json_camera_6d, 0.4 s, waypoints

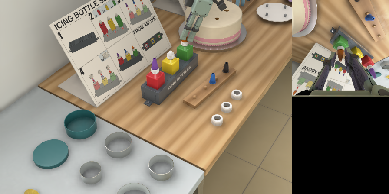R 139 -217 1317, -29 72 63, 4 66 -75, 26. Base. Camera 869, -5 -75 -66
{"arm": {"position": [0.139, -0.217, 1.317], "rotation": [0.956, 0.193, 0.222, 0.039, 0.663, -0.747], "gripper": 0.026}, "base": [0.000, 0.000, 0.000]}

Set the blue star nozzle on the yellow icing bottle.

{"arm": {"position": [0.141, -0.221, 1.313], "rotation": [0.956, 0.192, 0.222, 0.040, 0.663, -0.747], "gripper": 0.034}, "base": [0.000, 0.000, 0.000]}
